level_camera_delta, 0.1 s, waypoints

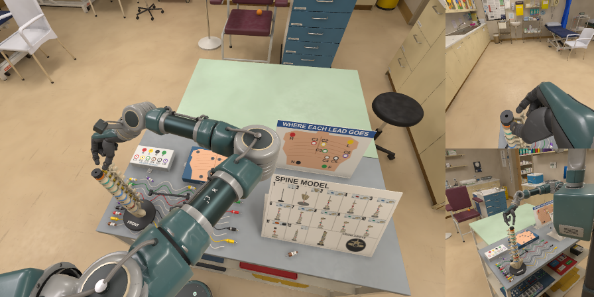R -396 565 357, -34 78 -52, -84 -1 54, 8, tips 15 30 125, 15 64 126, 6 43 74, -10 40 66, -21 39 60. Base. Camera 969, -4 82 58, 100 5 0

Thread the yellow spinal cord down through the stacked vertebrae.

R500503500500500500501t500499499i500500500m500500500r500500500l500500500 B500500500
